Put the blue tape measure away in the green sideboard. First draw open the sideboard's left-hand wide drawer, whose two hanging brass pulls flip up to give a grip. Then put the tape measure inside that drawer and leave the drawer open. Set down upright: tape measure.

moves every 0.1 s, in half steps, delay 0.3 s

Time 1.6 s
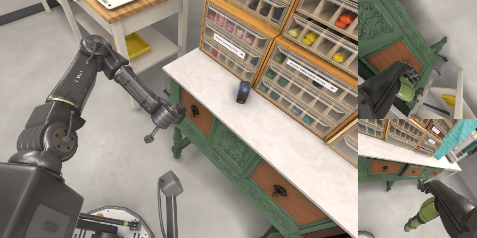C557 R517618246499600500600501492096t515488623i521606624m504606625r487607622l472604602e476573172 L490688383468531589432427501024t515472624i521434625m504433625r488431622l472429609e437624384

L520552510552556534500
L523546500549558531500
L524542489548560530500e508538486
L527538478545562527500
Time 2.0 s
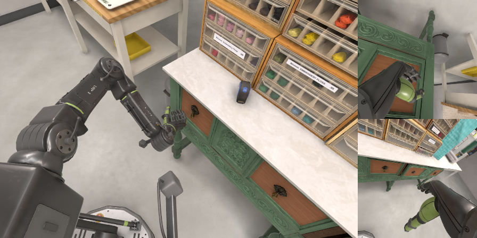C557 R517618246499600500600501492096t515488623i521606624m504606625r487607622l472604602e476573172 L496700389501490599452412491028t515475624i521432625m504432626r488431622l472429609e441641381

L526532470541560525500
L522532466537558521500
L516524470529546515500
L512514479520532510500
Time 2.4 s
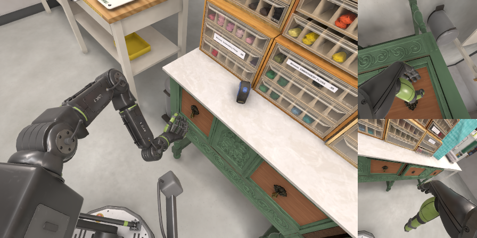C557 R517618246499600500600501492096t515488623i521606624m504606625r487607622l472604602e476573172 L503707384547464580465409479028t515475624i521432625m504432626r488431622l472429609e442649378

L506506489511518506500
L501502496505508504500
hold
hold
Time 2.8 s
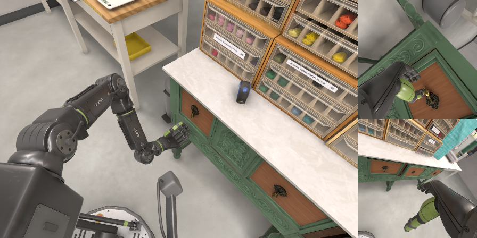C557 R517618246499600500600501492096t515488623i521606624m504606625r487607622l472604602e476573172 L507711379568458560467409473028t515475624i521432625m504432626r488431622l472429609e442651377

L498496499
hold
L506488502
L516474505
L527474514
L533484523
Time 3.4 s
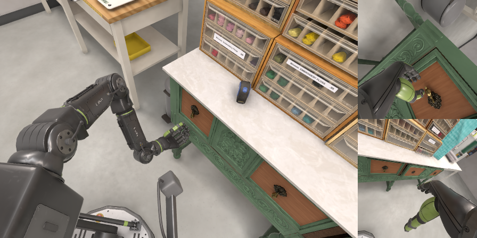C557 R517618246499600500600501492096t515488623i521606624m504606625r487607622l472604602e476573172 L507711379570458558468409473028t515475624i521432625m504432626r488431622l472429609e441650377

L531494525
L524494519
L511486509
L503472502
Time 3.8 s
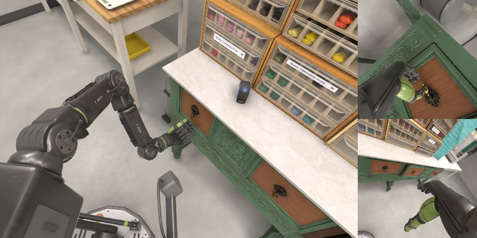C557 R517618246499600500600501492096t515488623i521606624m504606625r487607622l472604602e476573172 L513708383570458558468409473028t515475624i521432625m504432626r488431622l472429609e442648378

L498460499
L491458493
L484458488
R497498498 L486454486
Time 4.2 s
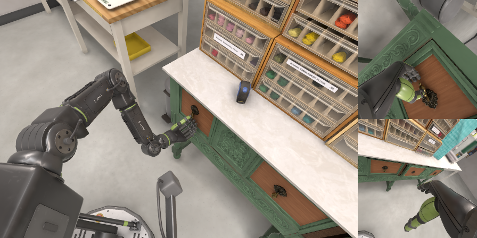C557 R517618246499600500600501492096t515488623i521606624m504606625r487607622l472604602e476573172 L515704385569458558467409473028t515475624i521432625m504432626r488431622l472429609e442644380

L489452489
L494452495
L497454498
L500454497
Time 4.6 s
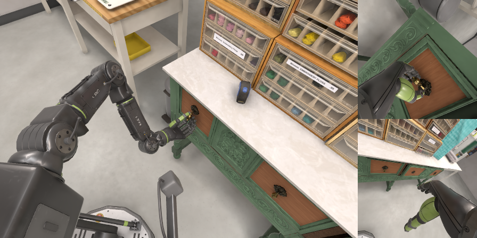C557 R517618246499600500600501492096t515488623i521606624m504606625r487607622l472604602e476573172 L513695383570458558468409473028t515475624i521431625m504432626r488431622l472429609e440638382

L501464498i500503500
L500480497i499505499m500502499
Li498507499
Li498508499m501504498
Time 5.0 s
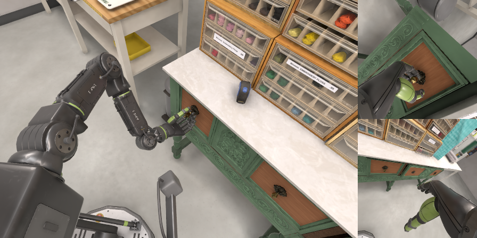C557 R517618246499600500600501492096t515488623i521606624m504606625r487607622l472604602e476573172 L512687382570458558468409473032t515475624i522427626m504430626r488431622l472429609e438632383

Li498508499m501505498
L498494493i498509499m501506498
L491494488i498509498m501506498
L484492482i498509498m501507498
L477494474i498510498m501508498
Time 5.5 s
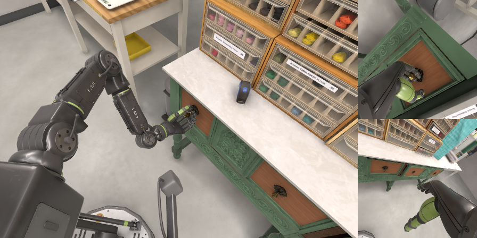C557 R517618246499600500600501492096t515488623i521606624m504606625r487607622l472604602e476573172 L512686383570458558468409472032t515475624i522428626m503428626r488431622l472429609e438632383

L466496466i497512498m502510498
L455496460i497512498m502509498
L444498445496500502500i496514497m503512497
L433498437i496515497m503513496
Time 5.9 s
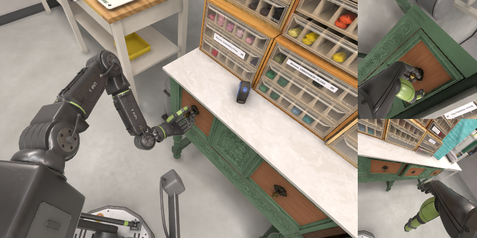C557 R518618246499600500600501492096t515488623i521606624m504606625r487607622l472604602e476573172 L510685381569456558467410471033t515475624i523427626m502427626r488431622l472429609e438632383

L423498429m503515496
L420498424i496516496m504516495
L418498423m504517495
L417496424i496516496m504517494
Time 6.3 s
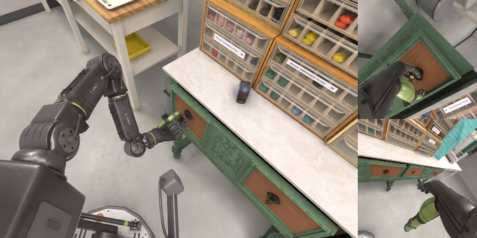C557 R518618246499600500600501492096t515488623i521606624m504606625r487607622l472604602e476573171 L501685373569456558467410471033t515475624i523428626m501426626r488431622l472429609e437634383

L428496433i496516496m504517494
L442496444m504518494e486538489
L453494456i495516497m504518494e465536490
L457494458e447538489
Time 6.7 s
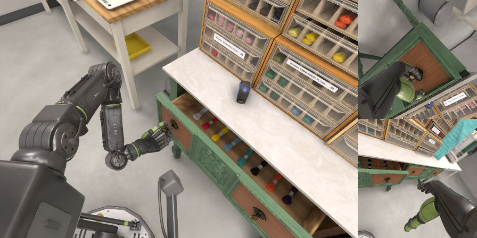C557 R518618246499600500600501492096t515488623i521606624m504606625r487607622l472604602e476573171 L485686359569456557467410471031t515475624i523431625m501428626r488431622l472429609e436644381

L450494453m505519494e437542486
L435492441i495517496m505519493e420552475
L420492430m505520493e409558464
L414492425496498502500i495518495e405556456
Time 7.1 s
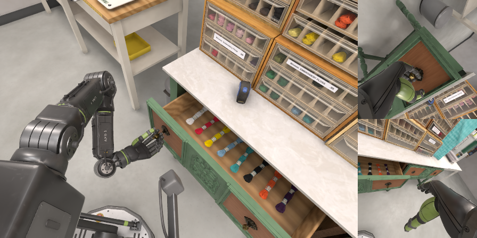C557 R518618246499600499600501492096t515488623i521606624m504606625r487607622l472604602e476573171 L477686353569456557467410471031t515475624i523430626m501428626r488431622l472429609e427652379

L417490427m504521492e404546450
L424490432i495518495m504522492e404534447
L430490440e410522449
L444490451i495518495m505523492e428512459
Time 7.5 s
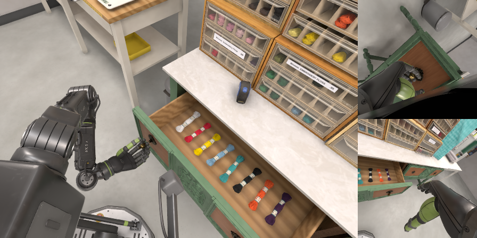C557 R517618246499600500600501492096t515488623i521606624m504606625r487607622l472604602e476573171 L463686341570456557467410471031t515475624i522431626m502428626r488431622l472429609e408663370

L460490463
L476490479497498500500i495518495
Lm505524491
hold
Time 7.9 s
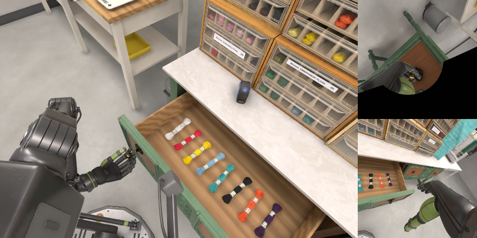C557 R517618246499600500600501492096t515488623i521606624m504606625r487607622l472604602e476573172 L453687333570457557467410472030t515475624i522431625m502428625r488431622l472429609e395666362

Lm505525491
Lt502499500i499498500m501502500
Lt522492499i500484501m501494503r500497501
Lt544470489i502455493m499473504r499483502l497492500
Lt549451472i503444482m499442491r497452496l493477496
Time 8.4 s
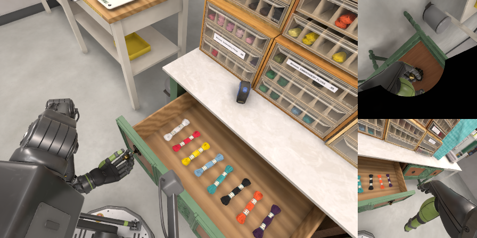C557 R518618246499600500600501492096t515488623i521606624m504606625r487607622l472604602e476573172 L453687332570456557467410471030t515475624i522431625m502429625r488431622l472429609e394666362

Lt528440459i503448474m502434478r496439484l490463488
Lt496446458i502474483m501451475r496447475l492462481
L500498500t486467475i501489491m503478482l495472481
Lt489487490i500494493m503492491r499487488
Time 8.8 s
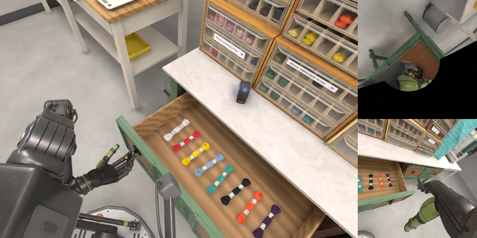C557 R517617245499600500600501492096t515488623i521606624m504606625r487607622l472604602e476573172 L452685331569457558467410472041t559450615i524388620m500398629r486410624l469420609e394666361

Lt495496498l499494493
Li500500499
L498500499t499500500i500501500
L493502499t502501500i501497496e487494497
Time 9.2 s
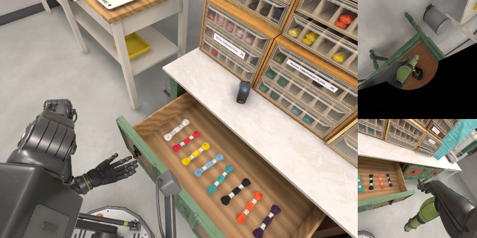C557 R517618246499600500600501492096t515488623i521606624m504606625r487607622l472604602e476573173 L451685331569458558468409473029t558397575i527359600m503348603r482356599l461379587e394666362

L480504500t499500500e474486495
L467508500t499499500e462480493
L460510502i500496495e458476492
L458512502e462476493
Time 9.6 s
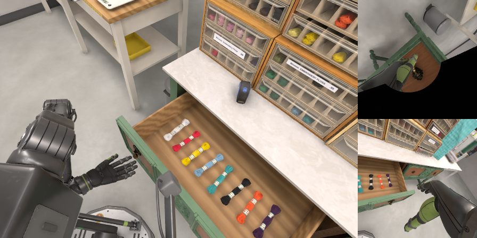C557 R517618246499600500600501492096t515488623i521606624m504606625r487607622l472604602e476573172 L450686331569457558468409473028t557397574i526361602m504347601r482355597l461378585e391665361

L464510500
L477506500
L487502500i500501500
Li500497496
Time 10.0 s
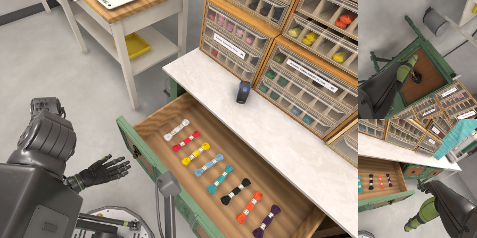C557 R517617246499600500600501492096t515488623i521606624m504606625r487607622l472604602e476573172 L442688332569457558468409473028t556396574i526359601m504347601r482355597l461378585e383660360

hold
hold
hold
hold
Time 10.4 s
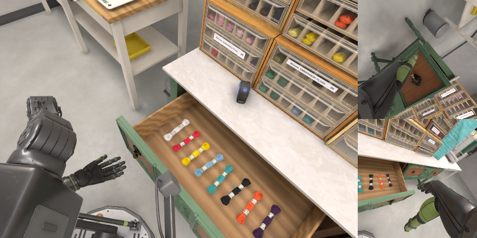C557 R517617246499600500600501492096t515488623i521606624m504606625r487607622l472604602e476573172 L439689332569457558467410473027t556396574i526360602m504347601r482355597l461378585e383660360

L502498497i500501500
L502496497i501497496
hold
L501498498
hold
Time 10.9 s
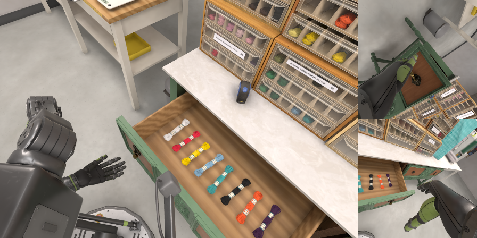C557 R517617246499600500600501492096t515488623i521606624m504606625r487607622l472604602e476573172 L439689332569457558467410473027t556396574i526361602m504347601r482355597l461378585e383660360

Li500497497
Lt510508504i499502502m500502503
Lt523533521i497514513m500513512r501506506l500501502
Lt514563538i496525520m500529520r503513512l503503505
Lt480585545i496526518m500531517r504530520l506509511
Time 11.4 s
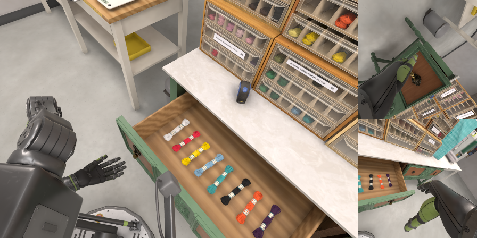C557 R517617246499600500600501492096t515488623i521606624m504606625r487607622l472604602e476573172 L439689332569457558467409473029t556396574i527358599m504347602r482355597l461378585e383660360

Lt441586530i497519511m500531511r504525515l510516515
Lt450556512i498514506m500520505r502516509l508512510
Lt467529499r501511505
Lt487510497l502504503
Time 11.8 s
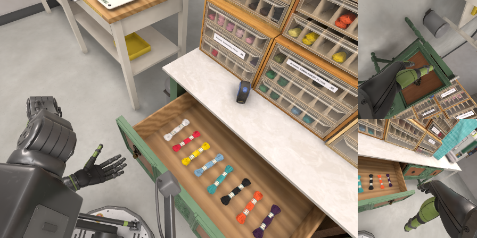C557 R517617246499600500600501492096t515488623i521606624m504606625r487607622l472604602e476573172 L439689332569457558467410473062t571454612i523381618m504373620r485370611l463381590e383660360

hold
L497502500498502503500t497488501i500515502m500511500r500513500l501510506
L489506501491510508500t499484501i500517501m500513500r500513500l501510505
L473514512484522518500t499485501i500514501m500511500r500511500l501509504
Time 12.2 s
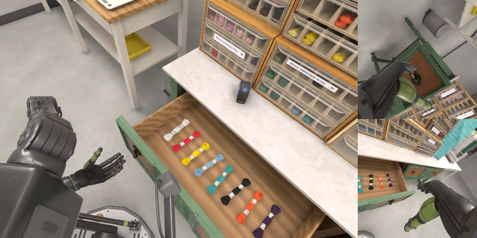C557 R517617246499600500600501492096t515488623i521606624m504606625r487607622l472604602e476573172 L439689332569457558467410473096t517511623i521395624m504393625r487392621l471394601e383660360

L452526526472534532500t500491500i500504500m500512500r500512500l501509503
L436530549467536545500t500496500i500504500m500505500r500505500l500507503e600396599
L428520581472528555500t500497500m500505500r500505500e646398592
L435504609485516554500i500501500m499500500r500503500e662406569
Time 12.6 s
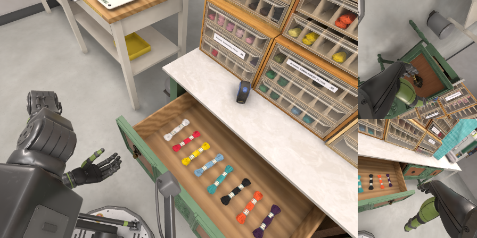C557 R517617246499600500600501492096t515488623i521606624m504606625r487607622l472604602e476573172 L437691333576466555472406481073t515496625i521411625m504405625r487405622l472405607e385654365

L451486627498502547500t500491500i500503500m500503500e650412539
L472470633510490536500t500499500i500501500m500501500l500501500
Re500498500 L492456633519484525500t500493500i500506500m500503500e610414503
L507444630524480514500t500504500i500499500l500499499e590412492
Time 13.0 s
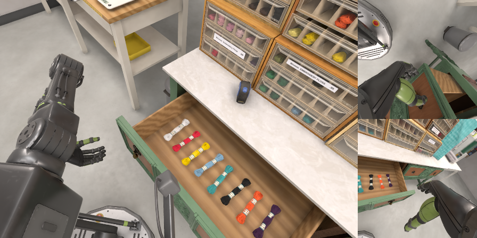C557 R517618246499600500600501492096t515488623i521606624m504606625r487607622l472604602e476573172 L423697349592507539506400503064t515492625i521414625m504412626r487412622l472411609e412633383

L524432631529474505500l500499500
L538428619531474496500
L555426605531474486500l500501500
L567420593529474477500
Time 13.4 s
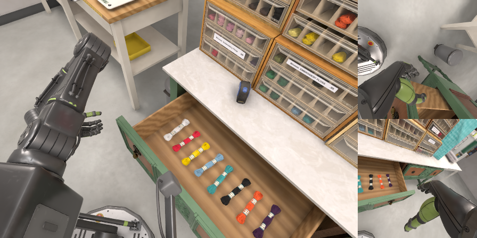C557 R517617246499600500600501492096t515488623i521606624m504606625r487607622l472604602e476573172 L421687382584518551527404491057t515488625i521417625m504415626r487414622l472412609e441609383

L577416583529476467500
L587416571528476458500
L595414557526474447500
L600410541522474436500
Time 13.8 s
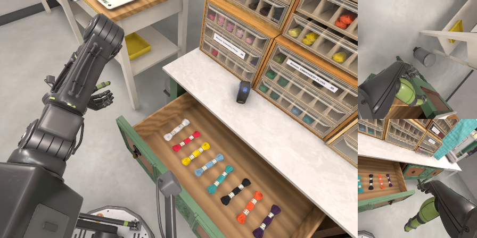C557 R517618246499600500600501492096t515488623i521606624m504606625r487607622l472604602e476573172 L433670404573496568518405475061t515491625i521415625m504415626r487414622l472413609e452592376

L604408523517472424500
L603412508511470415500
L590422492504470411500e444476499
L576432478497470411500
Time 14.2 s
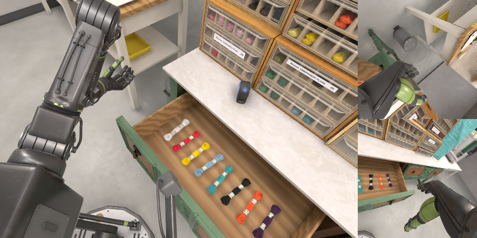C557 R517618246499600500600501492096t515488623i521606624m504606625r487607622l472604602e476573172 L452649416548456576484410459061t515491625i521415625m504415626r487414622l472412609e449576368

L563440466488470412500e450506514
L549450457478468414500e454518520
L537456450470468418500
L528462445462470419500e455526521
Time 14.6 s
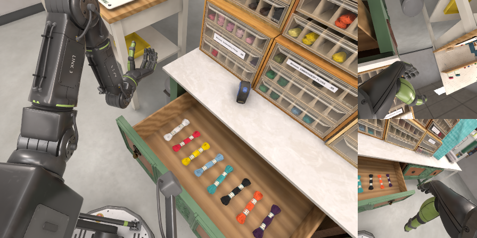C557 R517618246499600500600501492096t515488623i521606624m504606625r487607622l472604602e476573172 L467634415501441581446432450061t515491625i521415625m504415626r487414622l472412609e439573369

L519468444454472423500e470492496
L513472441447476428500e469454468
L510474439442480429500e442462470
L509476441436488429500e411502493
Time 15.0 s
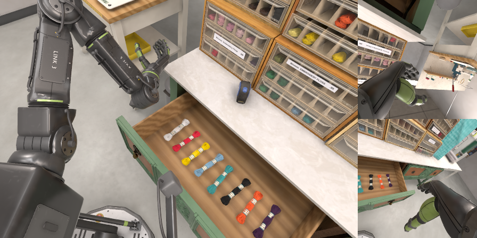C557 R517618246499600500600501492096t515488623i521606624m504606625r487607622l472604602e476573172 L474626403449483584423465446061t515491625i521415625m504415626r487414622l472412609e427576373

L508478448432496434500e393540513
L510480455431504436500
L515482461434514435500
L523482467438522436500
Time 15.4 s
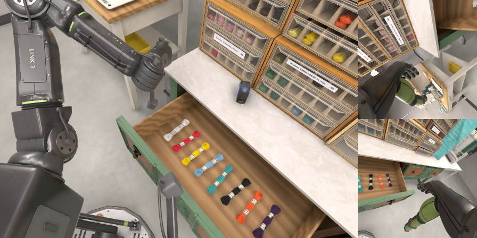C557 R517618245499600500600501492096t515488623i521606624m504606625r487607622l472604602e476573172 L476624390448548571416484448061t515491625i521415625m504415626r487414622l472412609e411575370

L535484474441530436500
L552490480447536435500
L579500484455544434500
L606510482466548440500
